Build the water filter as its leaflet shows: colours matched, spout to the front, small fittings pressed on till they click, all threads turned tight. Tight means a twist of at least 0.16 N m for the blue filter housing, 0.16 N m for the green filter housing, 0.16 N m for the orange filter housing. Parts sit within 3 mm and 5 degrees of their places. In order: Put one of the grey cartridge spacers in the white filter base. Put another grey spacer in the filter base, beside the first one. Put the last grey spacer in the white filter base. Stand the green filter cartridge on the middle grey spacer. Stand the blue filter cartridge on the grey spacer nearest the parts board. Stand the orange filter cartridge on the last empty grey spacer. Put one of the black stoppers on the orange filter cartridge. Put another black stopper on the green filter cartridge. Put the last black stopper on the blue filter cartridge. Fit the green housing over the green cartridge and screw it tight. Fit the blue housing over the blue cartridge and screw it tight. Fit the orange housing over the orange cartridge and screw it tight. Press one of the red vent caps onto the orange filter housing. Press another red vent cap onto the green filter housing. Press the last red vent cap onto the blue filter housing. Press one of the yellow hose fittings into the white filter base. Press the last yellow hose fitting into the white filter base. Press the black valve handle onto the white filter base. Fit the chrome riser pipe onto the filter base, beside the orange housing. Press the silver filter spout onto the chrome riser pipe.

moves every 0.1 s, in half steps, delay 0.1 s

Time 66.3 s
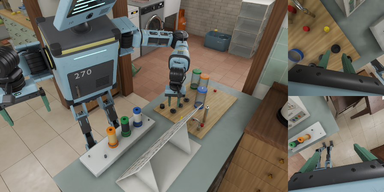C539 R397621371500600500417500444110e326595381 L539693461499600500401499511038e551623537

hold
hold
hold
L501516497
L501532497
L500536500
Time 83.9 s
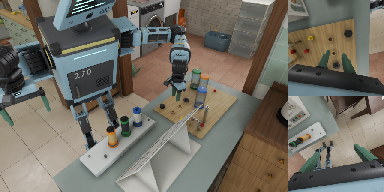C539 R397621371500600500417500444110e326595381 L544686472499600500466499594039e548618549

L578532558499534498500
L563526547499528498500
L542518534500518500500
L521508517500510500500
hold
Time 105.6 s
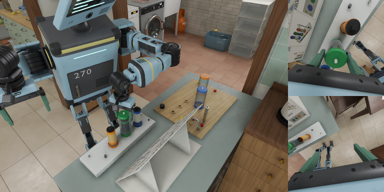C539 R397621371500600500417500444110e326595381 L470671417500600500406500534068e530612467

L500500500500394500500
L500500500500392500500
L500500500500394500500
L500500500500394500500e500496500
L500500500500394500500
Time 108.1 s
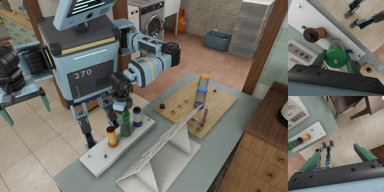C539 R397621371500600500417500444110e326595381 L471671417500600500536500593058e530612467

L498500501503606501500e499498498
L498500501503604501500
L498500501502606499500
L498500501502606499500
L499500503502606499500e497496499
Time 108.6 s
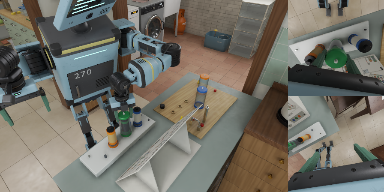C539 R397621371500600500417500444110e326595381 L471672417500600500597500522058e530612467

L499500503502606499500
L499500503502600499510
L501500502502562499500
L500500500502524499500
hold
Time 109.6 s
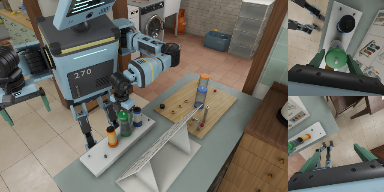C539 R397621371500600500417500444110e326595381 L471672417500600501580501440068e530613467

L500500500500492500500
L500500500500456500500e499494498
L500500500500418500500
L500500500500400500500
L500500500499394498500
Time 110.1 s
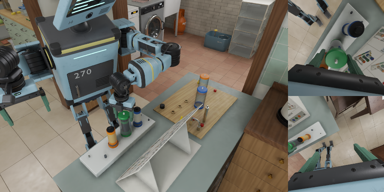C539 R397621371500600500417500444110e326595381 L470672417499600501597501476068e530612467

L500500500499394498500e499496498
L500500500500394500500
L500500500500394500500
L500500500500394500500e499498498
L500500500500396500500
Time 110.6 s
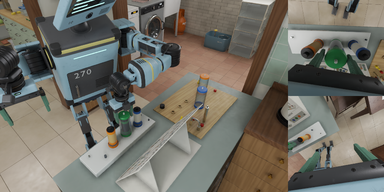C539 R397621371500600500417500444110e326595381 L470672417500600500574500568068e530613467

L500500500500394500500
L500500500500394500500e499498498
L500500500502394499500
L500500500502394499500
L499498498500394500500
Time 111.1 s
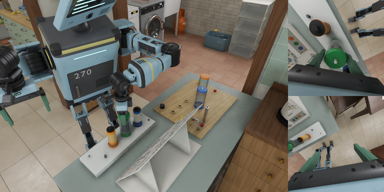C539 R397621371500600500417500444110e326595381 L470672417500600501485499599068e530612467

L500500500500394500500e501498502
L500500500500394500500
L500500500499394498500
L500500500500396500500e500500500
L500500500500396500500
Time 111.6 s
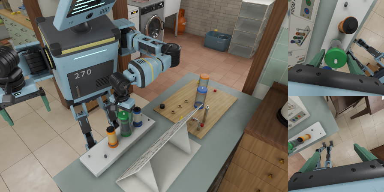C539 R397621371500600500417500444110e326595381 L470672417500600500410500543068e530613467

L502500499500394500500
L500500500500394500500e500498500
L500500500500394500500
L500500500500394500500
L500500500500394500500e500500500
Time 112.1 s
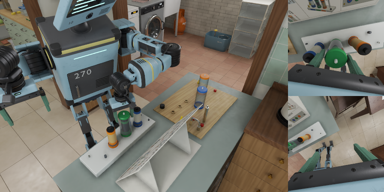C539 R397621371500600500417500444110e326595381 L470672417500600500414500450068e530612467

L500500500500394500500
L500500500500408500482
L500502500500482500500
L500500500500560500500e500496500
L500500500500598500500
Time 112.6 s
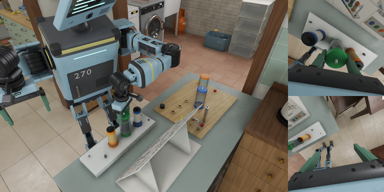C539 R397621371500600500417500444110e326595381 L470672417500600500453500412059e530613467

L500500500500606500500
L500500500500606500500
L500500500500606500500e499496498
L500500500500606500500
L500500500500606500500
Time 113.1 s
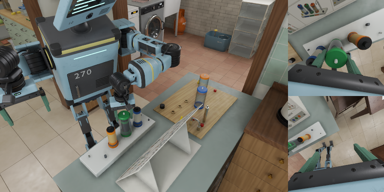C539 R397621371500600500417500444110e326595381 L471672417500600500401500489059e530613467

L500500500500606500500e498498501
L500502500500606500500
L500502500501606502500
L500502500501606502500
L498502501501606502500e498496497
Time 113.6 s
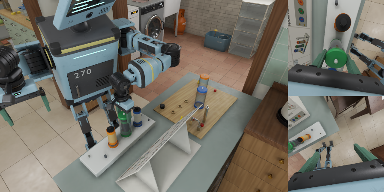C539 R397621371500600500417500444110e326595381 L471672417500600500435500576059e530613467

L498502501501606502500
L498502501501606502500
L498502501501606502500
L498502501501604502500e499498498
L498502501503606501500
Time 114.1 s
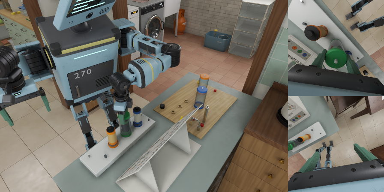C539 R397621371500600500417500444110e326595381 L471672417500600500527500596059e530613467

L498502501503606501500
L498502501502606499500
L498502501502606499500e499498498
L498502501502606499500
L498502501502606499500
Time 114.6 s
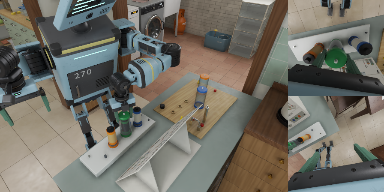C539 R397621371500600500417500444110e326595381 L471672417500600500595500532059e530613467

L500502500502606499500
L500502500500606500500e499496498
L500502500500598500510
L498502501500562500509
L500500500500524500500
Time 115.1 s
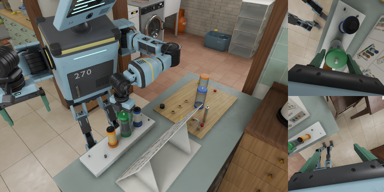C539 R397621371500600500417500444110e326595381 L470673417500600500583501444069e530612467

hold
hold
hold
L500500500500454500500
L500500500500410500500
L500500500500392500500e497496499
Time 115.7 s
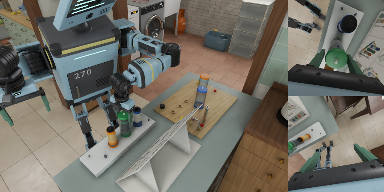C539 R397621371500600500417500444110e326595381 L470672417500600500587501450068e530613467

L500500500502392499500
L500500500502392499500
L500502500500390500500
L500500500499390498500e500496500
L500500500499390498500
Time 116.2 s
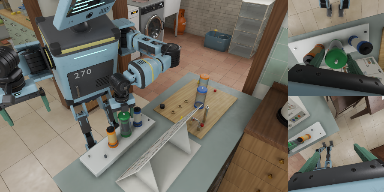C539 R397621371500600501417500444110e326595381 L470672417500600501589500546068e530613467

L500500500500392500500
L500500500500392500500e500500500
L500500500500390500500
L500500500500390500500
L500500500500392500500e500500500
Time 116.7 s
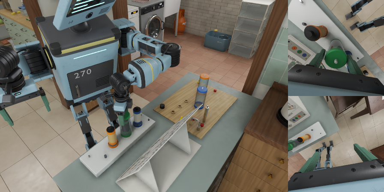C539 R397621371500600500417500444110e326595381 L470672417500600500508500600068e530613467

L500500500500392500500
L500500500500390500500
L500500500502390499500e499498498
L500500500502390499500
L500500500500390500500
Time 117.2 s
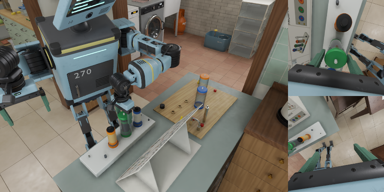C539 R397621371500600500417500444110e326595381 L471672417500600501420500560068e529613467

L500500500500390500500e503500501
L500500500500390500500
L500500500500392500500
L500500500499392498500e500498500
L500500500499390498500
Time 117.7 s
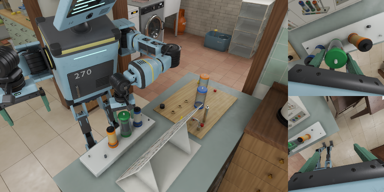C539 R397621371500600500417500444110e326595381 L470672417500600501407500464068e530614467

L498500501500390500500
L500500500500390500500e501500502
L500500500500392500500
L500500500500392500500
L500502500500398500500e500500500
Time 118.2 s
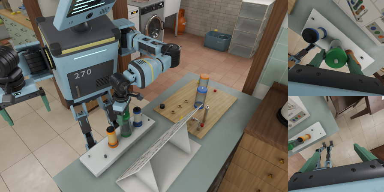C539 R397621371500600500417500444110e326595381 L470672417500600500481500402068e530613467

L502498499500434500500
L500498500500476500500
hold
L500500500500500500482
L500500500
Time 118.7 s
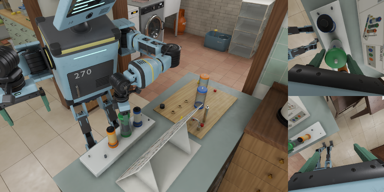C539 R397621371500600500417500444110e326595381 L470672417500600501530501404068e530613467

hold
hold
hold
hold
L500500500500544500500
L500502500500588500500
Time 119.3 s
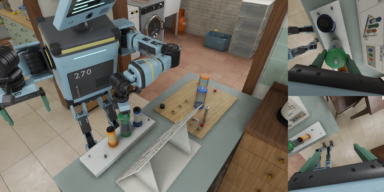C539 R397621371500600500417500444110e326595381 L470672417500600501527501404059e530613467

L500502500500604500500
L500502500500604500500e500496500
L500502500500604500500
L500502500500604500500
L500502500501606502500
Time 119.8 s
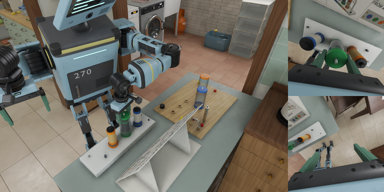C539 R397621371500600500417500444110e326595381 L471672417500600500437500422059e530613467

L500502500501606502500e500496500
L500502500501604502500
L500502500501604502500
L500502500501604502500
L498502501501606502500e500498500
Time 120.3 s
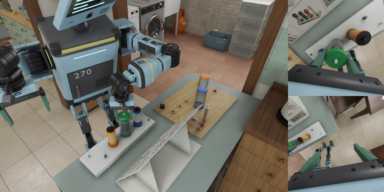C539 R397621371500600500417500444110e326595381 L471672417500600500400500508059e530613467

L498502501501606502500
L498502501501606502500
L498502501501604502500
L498502501501602502500e499496498
L498502501503584501500
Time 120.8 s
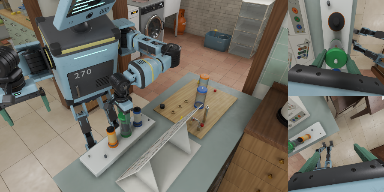C539 R397621371500600500417500444110e326595381 L471673417500600500450500587059e530613467

L498502501503564501500
L498502501503556501500
L498502501503554501500
L498502501503554501500
L498502501503554501500
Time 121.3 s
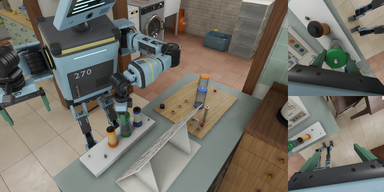C539 R397621371500600500417500444110e326595381 L471673417500600500507500600059e530613467

L498502501503554501500
L498502501503554501500
L498502501503554501500e499494498
L498502501503552501500
L500500500500500500500
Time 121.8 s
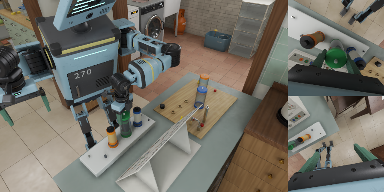C539 R397621371500600500417500444110e326595381 L471673417500600500553501585059e530613467

hold
hold
hold
hold
L500500500500498500512
hold
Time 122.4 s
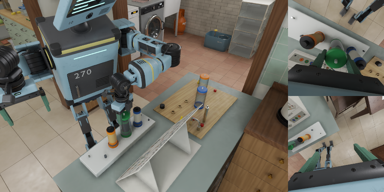C539 R397621371500600500417500444110e326595381 L471673417500600500550501587059e530613467

hold
hold
hold
L500484500
L500458500500502500500
L503428501500498500500
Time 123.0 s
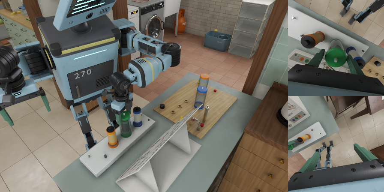C539 R397621371500600500417500444110e326595381 L471670417500600500549501587071e530612467

L509408503500488500511
L527412515500478500500
L549434527500470500500e533462545
L568458536500464500500e543476560
L574478539500464500500e545490566
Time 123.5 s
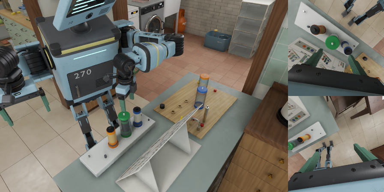C539 R397621371500600501417500444110e326595381 L478650421500600499533501594082e534602473

L576496541502464499500e540496567
L576506541503464501500
L576510538501462502500
L577514540500462500500
L576514541502464499500
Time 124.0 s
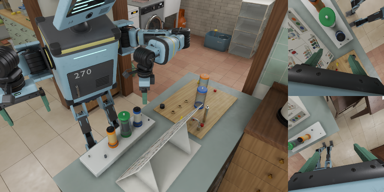C539 R397621371500600501417500444110e326595381 L499650431499600499499501600082e545602492

L576514541502464499500
L574514539500464500500e519506571
L574514539500464500500e516502574
L574512539500464500500e510508565
L577512540502462499500e507510565
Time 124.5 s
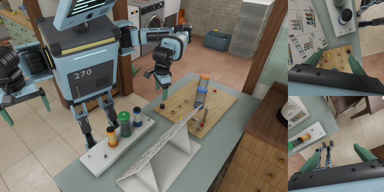C539 R397621371500600501417500444110e326595381 L519654442499600499466500594082e551604511

L577514540502462499500
L574512539500464500500
L574514539500464500500
L576514541500464500500
L576514541502464499500
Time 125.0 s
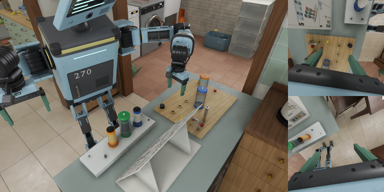C539 R397621371500600500417500444110e326595381 L539657452499600500436500577082e552607528

L574512539502464499500
L574514539499462498500
L577514540499462498500
L577512540500464500500
L574512539500464500500e495498525
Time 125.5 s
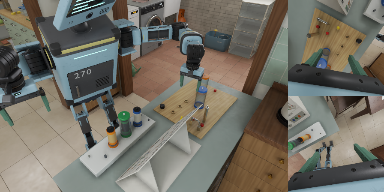C539 R397621371500600500417500444110e326595381 L560661463500600499414500550082e551610540

L574514539502464499500
L574512539500464500500
L564510534500468500500
L548510525500476500500
L528506513501486497500
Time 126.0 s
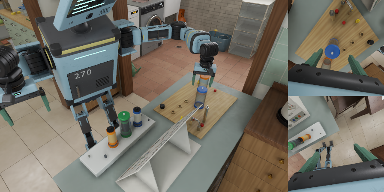C539 R397621371500600500417500444110e326595381 L579664473499600499402499521082e550611545

L511502505
hold
hold
L500504500
L499524503
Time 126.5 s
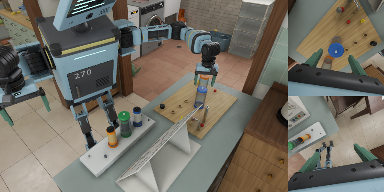C539 R397621371500600500417500444110e326595381 L581665474500600499401500517082e549611545

L498548504501502502500
L499556503
L500550500
L500540500
L500528500
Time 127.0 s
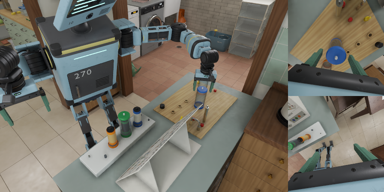C539 R397621371500600500417500444110e326595381 L581676475499600500402499518082e550614545

L500514500
hold
hold
L500500500500500500465
hold
hold
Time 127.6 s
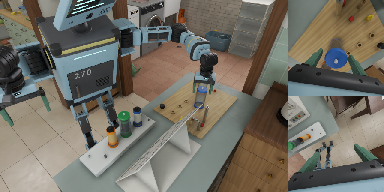C539 R397621371500600500417500444110e326595381 L581679474499600500402499518081e550614545

hold
hold
hold
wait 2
L497472499498496501500
L492448496498492501500
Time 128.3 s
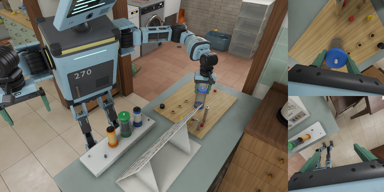C539 R397621371500600500417500444110e326595381 L581679475499600500402499518059e550614545

L468436485500482500500e500480500
L443442476502470499500e501480497
L428450469500466500500
L422464466500464500500
L422470466501464502500
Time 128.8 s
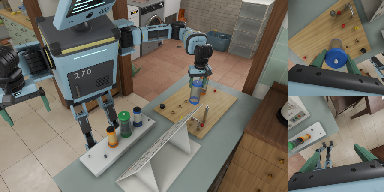C539 R397621371500600501417500444110e326595381 L568664469500600500400500495059e549611545

L422470466501464502500
L422468466500462500500
L421468464500462500500e506484469
L422470466498464501500e505484465
L422470466498464501500e505484461
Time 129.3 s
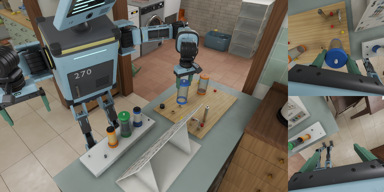C539 R397621371500600500417500444110e326595381 L547656460500600500408500462059e551608538

L422468466500462500500e504480452
L422468466501462502500
L422470466501464502500
L422470466500464500500
L422468466500464500500
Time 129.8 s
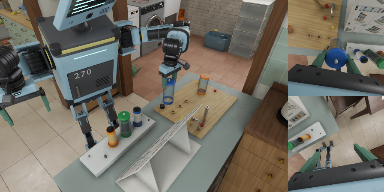C539 R397621371500600500417500444110e326595381 L526648451500600500425500433059e552603525

L422468466498462501500
L422470466498462501500e487470434
L422470466500464500500e482464430
L421470464500464500500e478460431
L421470464500462500500
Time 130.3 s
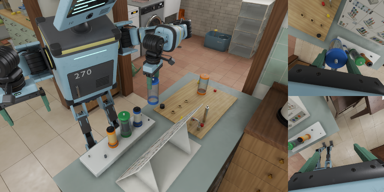C539 R397621371500600500417500444110e326595381 L505640442500600500452500412059e549596508

L422470466500462500500
L426478468499466503500
L444498475498474501500
L467518486500482500500
L487518495500490500500
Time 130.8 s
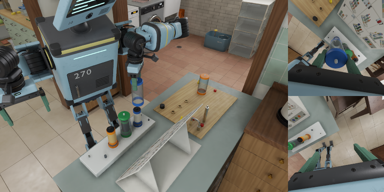C539 R397621371500600500417500444110e326595381 L486636435500600500479500402059e541588490

hold
hold
hold
L499516498
L498536497
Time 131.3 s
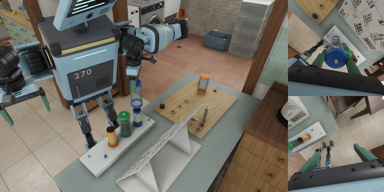C539 R397621371500600500417500444110e326595381 L485637434500600500482500402059e541589489

L499568498
L500592500e507542493
L500600500e508546494
L500590500e504544492
L498576501e503538493
